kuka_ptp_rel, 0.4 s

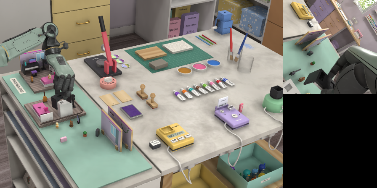R joints -31 14 82 -41 -109 80, 511 109 924, -22 -16 -96, 45 -89 5, 16, tips 20 33 148, 21 81 150, 8 54 76, -13 52 67. Torso joints 821. Camera 251 -1519 1951, 30 79 -53, 95 -32 5

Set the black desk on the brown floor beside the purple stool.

PTP_REL {A1 -8.17, A2 -1.82, A3 6.48, A4 -2.76, A5 11.68, A6 -20.16}
GRIP(0.4)
